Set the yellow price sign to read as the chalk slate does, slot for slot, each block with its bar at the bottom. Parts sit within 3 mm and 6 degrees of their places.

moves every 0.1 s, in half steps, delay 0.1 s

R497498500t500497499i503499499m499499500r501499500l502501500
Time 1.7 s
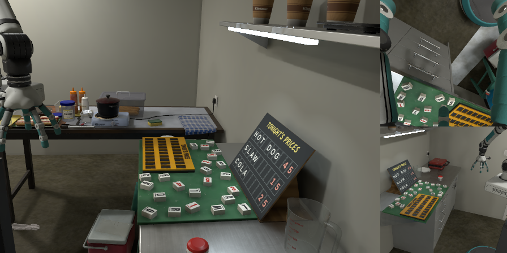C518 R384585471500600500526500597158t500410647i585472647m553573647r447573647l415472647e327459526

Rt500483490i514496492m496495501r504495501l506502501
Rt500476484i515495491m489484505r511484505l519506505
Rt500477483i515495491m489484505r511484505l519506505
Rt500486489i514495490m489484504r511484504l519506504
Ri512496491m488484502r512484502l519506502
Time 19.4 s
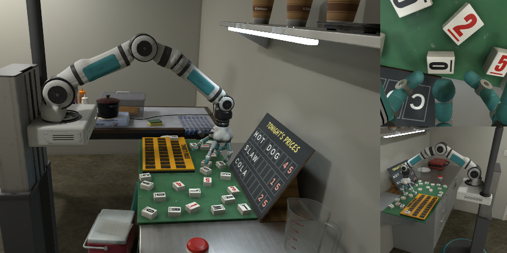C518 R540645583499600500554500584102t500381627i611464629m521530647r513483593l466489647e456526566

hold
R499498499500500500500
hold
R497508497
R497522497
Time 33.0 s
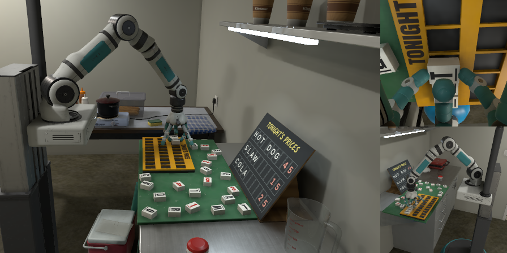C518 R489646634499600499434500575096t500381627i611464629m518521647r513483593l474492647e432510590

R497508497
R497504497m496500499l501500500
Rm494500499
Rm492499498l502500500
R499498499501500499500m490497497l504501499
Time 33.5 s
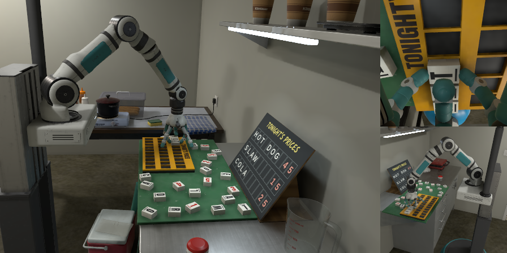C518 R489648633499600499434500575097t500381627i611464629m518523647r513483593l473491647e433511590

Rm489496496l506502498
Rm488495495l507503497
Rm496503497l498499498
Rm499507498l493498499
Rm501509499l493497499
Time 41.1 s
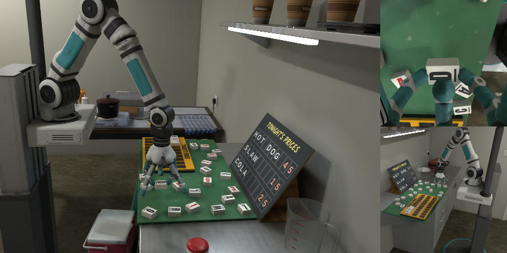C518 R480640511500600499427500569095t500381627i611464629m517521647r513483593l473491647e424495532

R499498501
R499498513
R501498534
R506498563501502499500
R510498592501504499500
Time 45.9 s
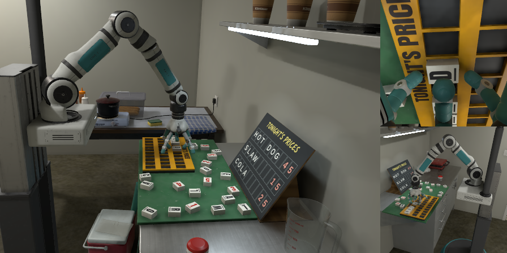C518 R491648615500600500434500575102t500381627i611464629m522530647r513483593l464488647e434507582

hold
R499478499
R500458497500502500500
R504464487500506500500
R512482473500512500500
R528494452500526500500
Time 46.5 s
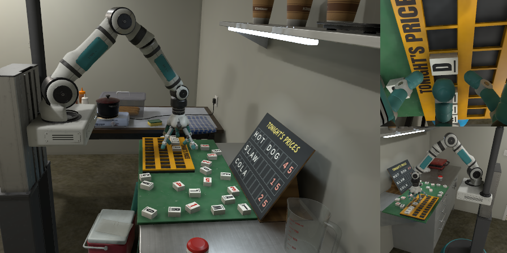C518 R492642613500600500437500577102t500381627i611464629m522530647r513483593l465489647e432504580

R543496431500538500500
R556498405500550500500
R566498389500558500500
R568498383500562500500
R568498386499562499500
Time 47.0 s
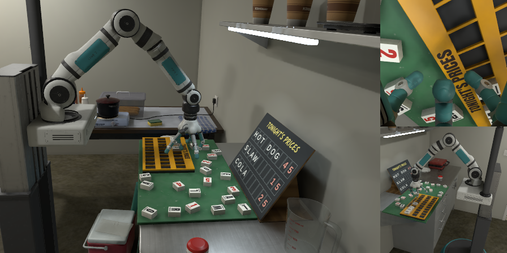C518 R507642590499600500476500597102t500381627i611464629m522530647r513483593l465489647e438506570

R560500397499556499500
R552504412499548499500
R536512435500536500500
R523516458500522500500
R511512480499510499500
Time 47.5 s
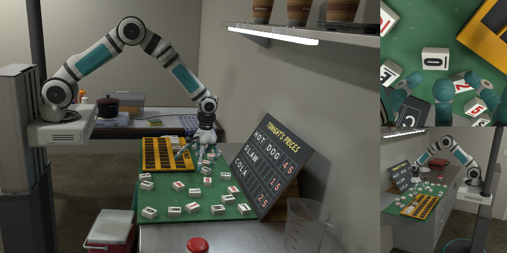C518 R521644567499600501521500598102t500381627i611464629m522530647r513483593l465489647e446511558

hold
hold
hold
hold
hold
R498514496
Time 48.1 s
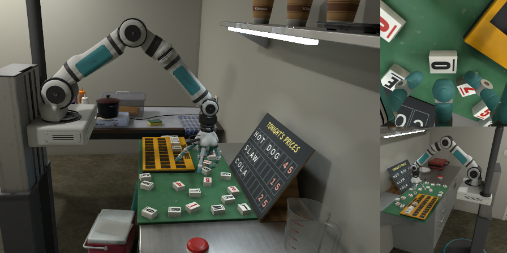C518 R522645566500600500523500597102t500381627i611464629m522530647r513483593l465489647e448513557

R498528496
R497528497
R499520499
R499510499
R499502499
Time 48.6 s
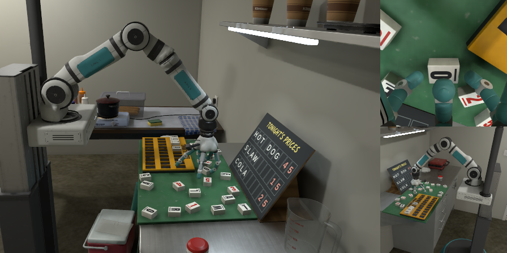C518 R522651566500600500523500597102t500381627i611464629m522530647r513483593l465489647e450516558

hold
hold
Rm494492500l510503500
hold
hold
hold
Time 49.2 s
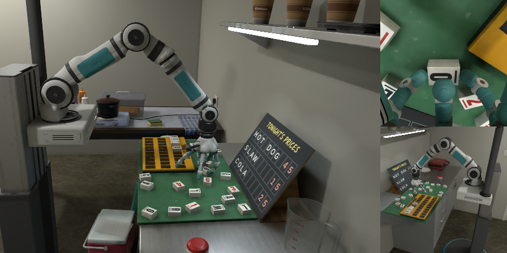C518 R522651566500600500523500597097t500381627i611464629m518524647r513483593l472491647e450516558

Rm496496499l504502499
Rm495494498l506502499
Rm493492497l508503498
Rm492491496l509504497
Rm491491495l510505495
Rm490491494l511506494
hold
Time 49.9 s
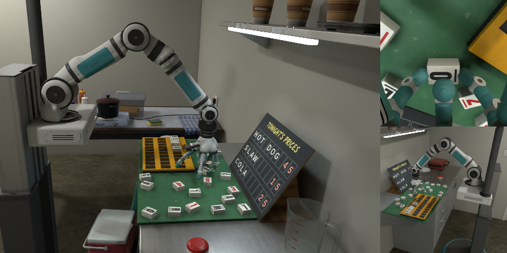C518 R522651566500600500523500597096t500381627i611464629m517521647r513483593l474490648e450516558

hold
R499476499
R497454500500498500500
R490446507500494500500
R485452513500488500500
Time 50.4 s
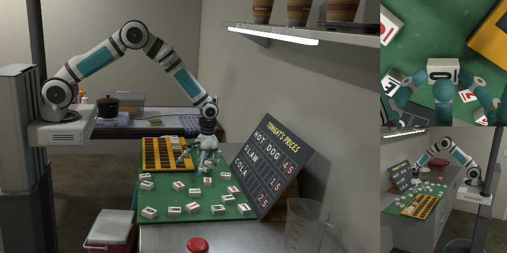C518 R523646566500600500522500597095t500381627i611464629m517521647r513483593l474490647e448514557

R490470510
R496488504
R499498499
hold
R494498500501498501500
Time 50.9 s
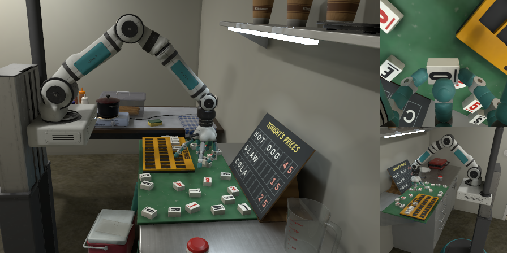C518 R521640568500600500517500599095t500381627i611464629m517521647r513483593l474490647e445510558

R484498518500486500500
R470498538500472500500
R453498562500456500500
R438498581500442500500
R428498594501434499500
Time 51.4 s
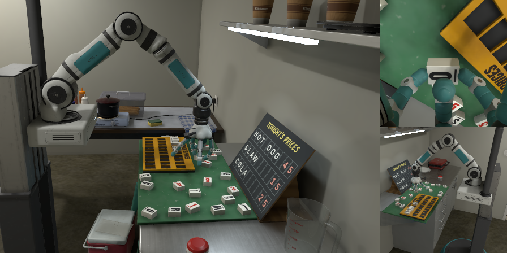C518 R515640576500600500497500600095t500381627i611464629m517521647r513483593l474490647e442507562

R426498597501432501500
R431500589501436501500
R442504574500444500500
R457508552501460501500
R471510534501474501500
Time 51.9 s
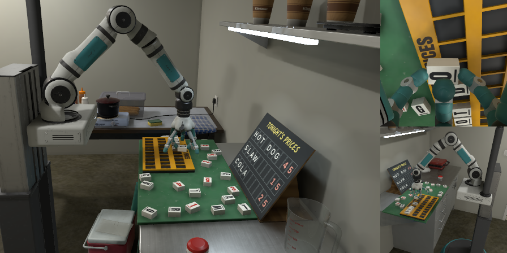C518 R496641601500600499440501580095t500381627i611464629m517521647r513483593l474490647e433502573

R486506515
R494500503
R497498497503500500500
hold
R499498499500500500500
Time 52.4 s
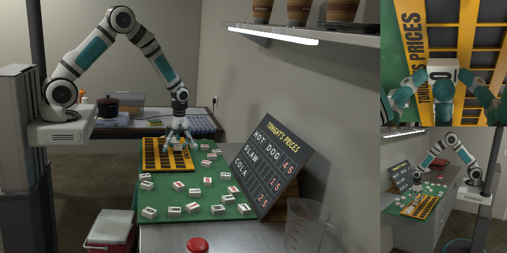C518 R492642606500600500431500572095t500381627i611464629m517521647r513483593l474490647e432503576

hold
hold
R498508496
R498518496
R500520497
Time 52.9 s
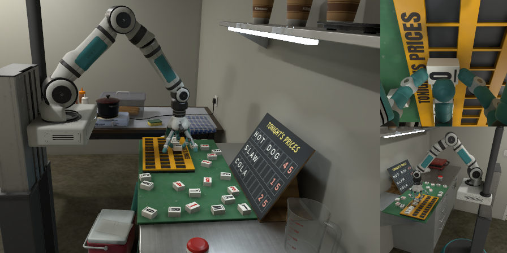C518 R492643606500600500431500572095t500381627i611464629m517521647r513483593l474490647e432503576

R501516499
R499512499
R497510497
hold
hold
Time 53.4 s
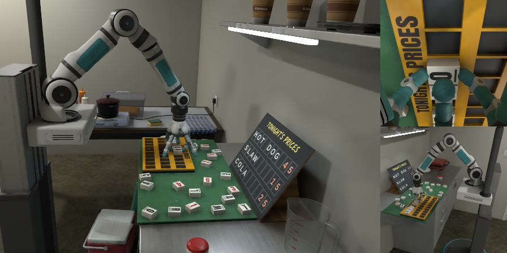C518 R492648606500600500431500572096t500381627i611464629m517521647r513483593l474490647e435506577

hold
Rm506508500l490497500
Rm505507499l492497499
Rm505506498l493497498
Rm504506500l494498500
Rm501503501l497500501
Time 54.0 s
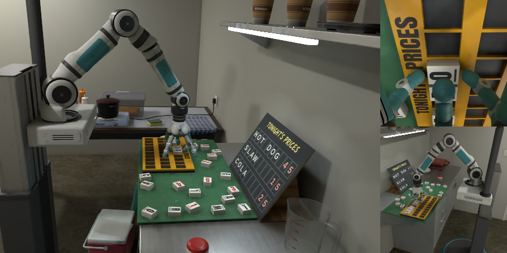C518 R492648606500600500431500572100t500381627i611464629m521527646r513483593l467488646e435506577

Rl499501501
hold
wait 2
R499476499
R499458499500502500500
R499464499500508500500
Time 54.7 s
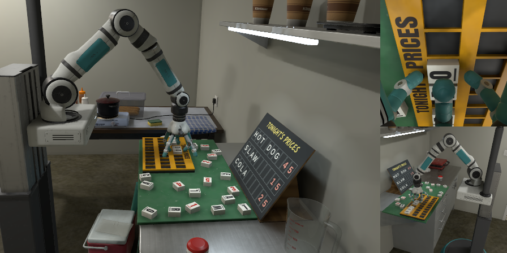C518 R492646606500600500431500572102t500381627i611464629m522530647r513483593l465488646e434505577

R501482501500518500500
R504494507500536500500
R509498511500554500500
R510498515500572500500
R513498518500586500500
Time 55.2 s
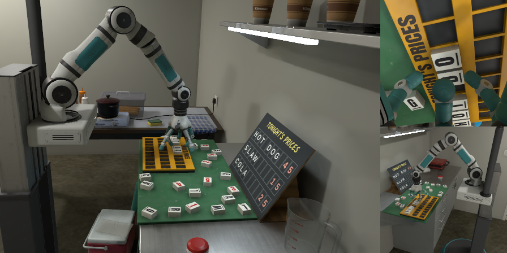C518 R494642608500600500453500588102t500381627i611464629m522530647r513483593l465488646e432503576

R515498519500592500500
R515498519500592500500
R512498519501592499500
R512498519501592499500
R513498518500592500500
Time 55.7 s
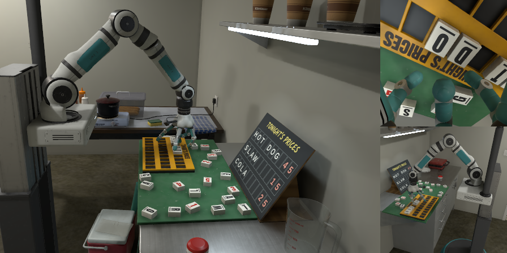C518 R498642614500600500536500593102t500381627i611464629m522530647r513483593l465488646e434506579

R515498519500592500500
R515498519500592500500
R515498519500592500500
R515498519501592499500
R515496519501592499500
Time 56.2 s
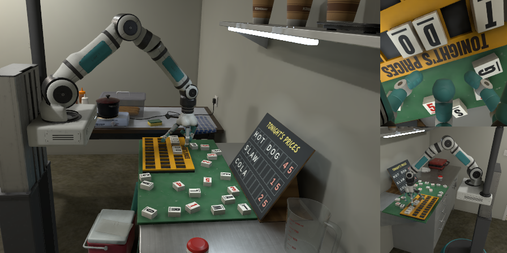C518 R502642620499600499595501532102t500381627i611464629m522530647r513483593l465488646e437510582

R512498519500592500500
R513498518500592500500
R515498519501592499500
R513498518501592499500
R512496519500592500500
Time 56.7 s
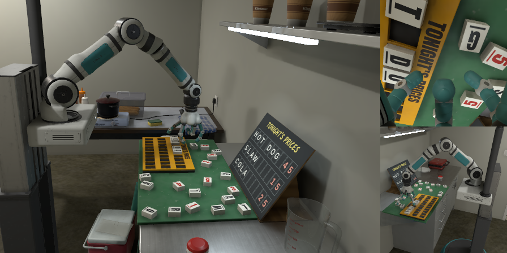C518 R506642626500600500585500447102t500381627i611464629m522530647r513483593l465488646e439514585

R513496521500592500500
R515498519500592500500
R515498519501592499500
R515498519501594499500
R513498518500592500500
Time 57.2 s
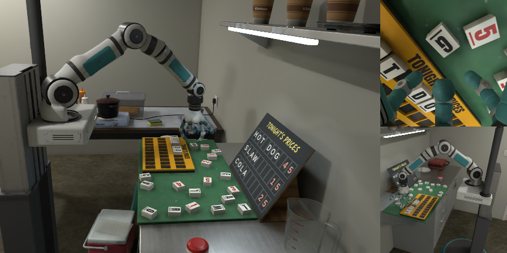C518 R511642632500600500513500401102t500381627i611464629m522530647r513483593l465488646e441518588

R512500517500582500500
R509506514500568500500
R505512510500550500500
R503516506500534497500
R501510501500516497500
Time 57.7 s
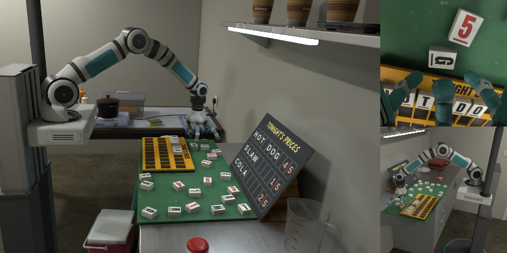C518 R514643637499600500446500416102t500381627i611464629m522530647r513483593l465488646e443523591

R499500499500504500500
hold
hold
R500514497
R500528497
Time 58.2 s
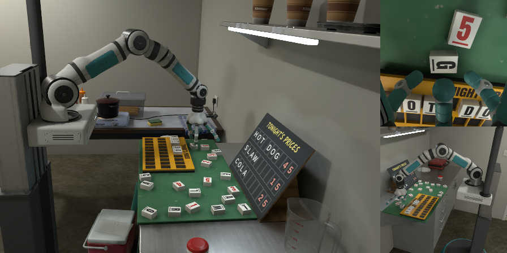C518 R514645637500600500440500420102t500381627i611464629m522530647r513483593l465488646e444524591

R500528497
R499518499
R497510497
hold
hold
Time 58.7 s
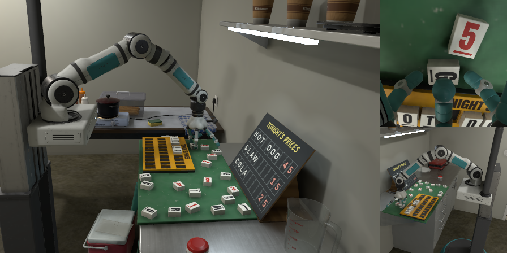C518 R514651637500600500440500420102t500381627i611464629m522530647r513483593l465488646e445528592

hold
Rm494492500l509503501
hold
Rl509503500
hold
Rm497497499l504502499
Rm495495499l506503498
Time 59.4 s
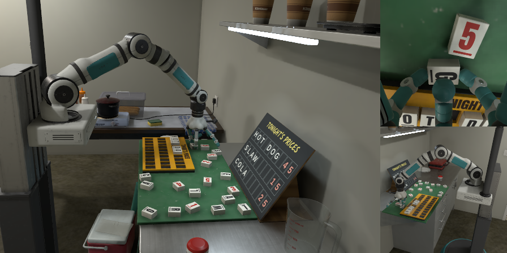C518 R514651637500600500440500420097t500381627i611464629m517523647r513483593l473490648e445528592

Rm494494498l508504497
Rm493492497l509505496
Rm492492496l510506495
Rm491491494l511507494
hold
hold
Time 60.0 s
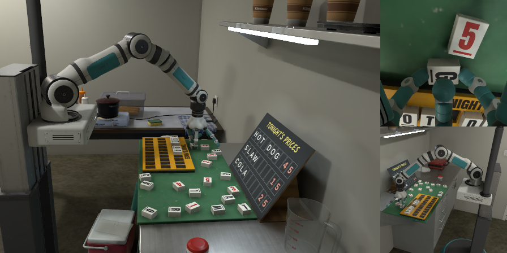C518 R514651637500600500440500420096t500381627i611464629m517522648r513483593l474491647e445528592

R497476497
R497454497
R494446492500492500500
R491452486500486500500
R492470488500490500500
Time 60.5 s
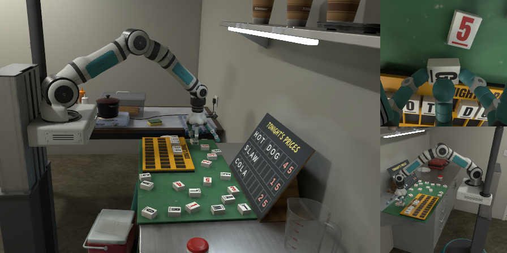C518 R514644636500600500442500419096t500381627i611464629m517522647r513483593l474491647e443523591

R496488493
hold
hold
R491498486500486500500
R482496469500468500500
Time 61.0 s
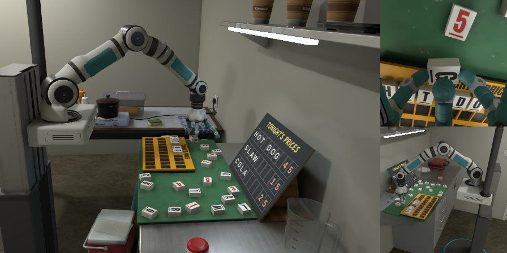C518 R513640635500600500445500416096t500381627i611464629m517522647r513483593l474491647e442520589

R471496451500450500500
R464496439501436501500
R457498432501428501500
R455498428500422500500
R454498427500420500500
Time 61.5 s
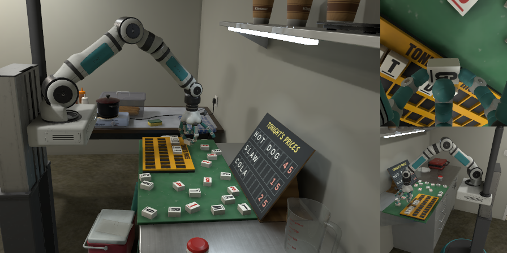C518 R506640622500600500492500400096t500381627i611464629m517522647r513483593l474491647e438511583

R455498428500422500500
R460500435500428500500
R466504446499438501500
R475508460499456501500
R482510472500472500500
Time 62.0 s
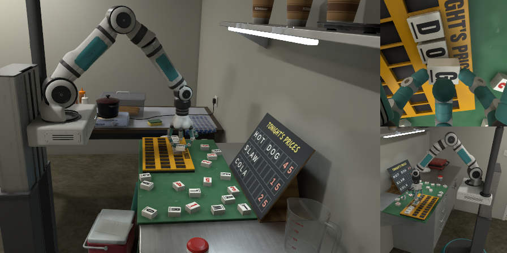C518 R495641604500600500558500419096t500381627i611464629m517522647r513483593l474491647e432503574

R492506485500486500500
hold
R499498499
hold
hold
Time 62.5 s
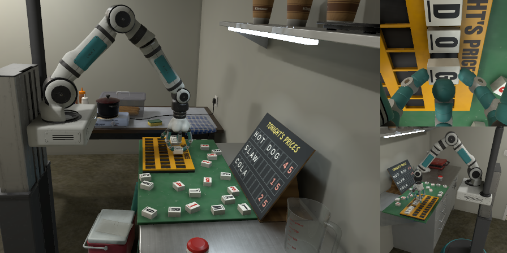C518 R493642601500600500568500427096t500381627i611464629m517522647r513483593l474491647e432502573

hold
R500508497
R501516499500498500500
R501520499
R499518499
R497512497
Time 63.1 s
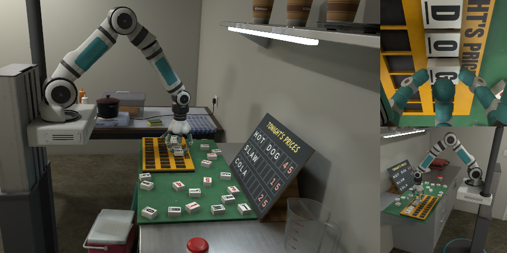C518 R493646601500600500569500428096t500381627i611464629m517522647r513483593l474491647e434504574

R497508497
hold
Rm498500500l502502500
Rm496501500l503503500
Rm495500500l505504499
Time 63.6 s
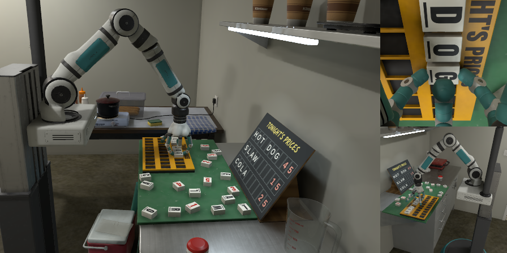C518 R493648601500600500569500428096t500381627i611464629m517522647r513483593l473491647e436505575

Rm501506500l496500500
Rm504508499l492498499
hold
Rm505504499l493497499
Rm503501500l497499500
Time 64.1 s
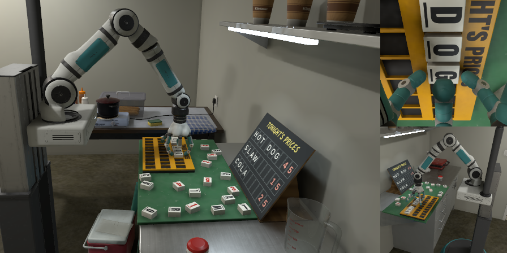C518 R493648601500600500569500428101t500381627i611464629m519529647r513483593l467490647e435505575

Rm501499500l500499500
Rl501500500
hold
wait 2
R497478497
R498458496
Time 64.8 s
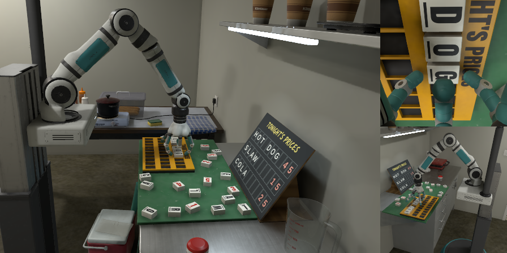C518 R493648601500600500569500428102t500381627i611464629m522530647r513483593l465488647e436505575

R498464487500506500500
R499482472500512500500
R502494448500524500500
R504498422500536500500
R504498397500548500500
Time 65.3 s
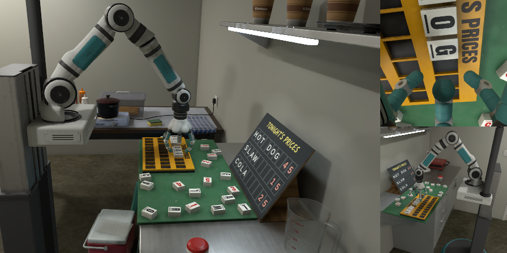C518 R494642592500600500558500419102t500381627i611464629m522529647r513483593l465488647e432501570

R503498380500558500500
R504498373500560500500
R504498373499560499500
R504498373499560499500
R504498375499560499500
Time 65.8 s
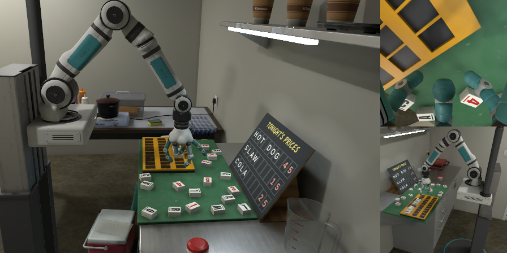C518 R496642559500600501507501400102t500381627i611464629m522529647r513483593l465488647e433499555

R505502387497554500500
R504506402499544501500
R503512429500532500500
R501516455499522499500
R501510479
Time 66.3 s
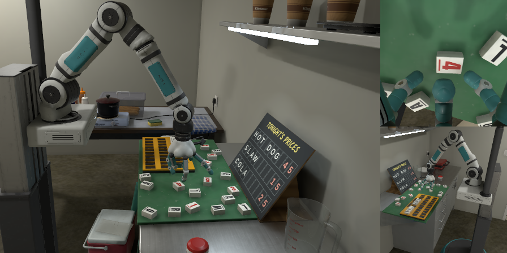C518 R498644534500600501465501406102t500381627i611464629m522529647r513483593l465488647e435500542

hold
R497500500
R497500500500500500500
R497502500
R499512501
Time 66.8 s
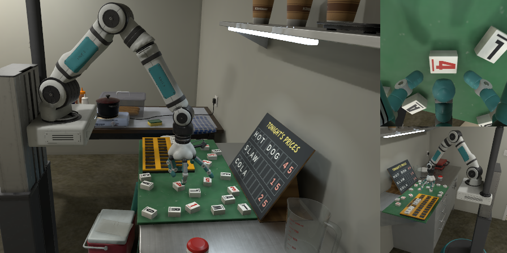C518 R498645532500600500463500407102t500381627i611464629m522529647r513483593l465488647e436501541

R499526501
R499528499
R497522500
R497510500
hold
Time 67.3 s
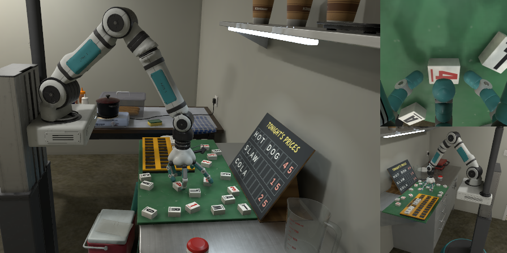C518 R498651532500600500463500407102t500381627i611464629m522529647r513483593l465488647e440505541

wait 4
R497500500
hold
hold
hold
Rm494492500l510503500
hold
hold
